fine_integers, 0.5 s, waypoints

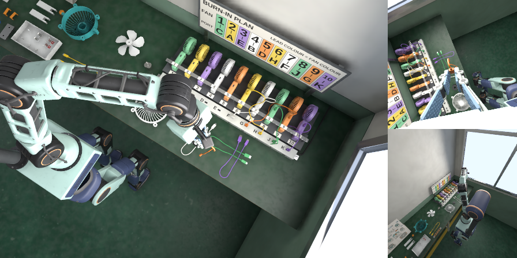R 315 -451 453, -3 -27 -96, -99 14 -1, 15. Base. Camera 200 -506 1232, 16 12 -98, 52 -85 -1
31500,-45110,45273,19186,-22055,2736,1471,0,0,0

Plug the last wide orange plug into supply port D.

31495,-45103,45277,19182,-22055,2733,0,-3,-19,0
